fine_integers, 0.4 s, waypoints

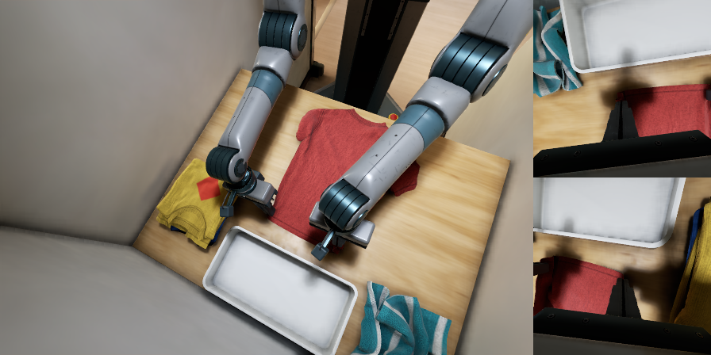R 651 -164 21, 10 29 -95, -12 -95 -30, 2. L 681 39 51, 11 10 -99, -13 -98 -12, 3. Camera 789 -23 812, -27 -21 -94, -31 94 -12
65146,-16355,2062,-28318,1892,-1141,240,68119,3906,5124,-30185,2122,-1519,296

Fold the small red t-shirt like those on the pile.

65127,-16454,2051,-27111,1818,-1629,64,67847,2034,3244,-29686,2075,-2143,30
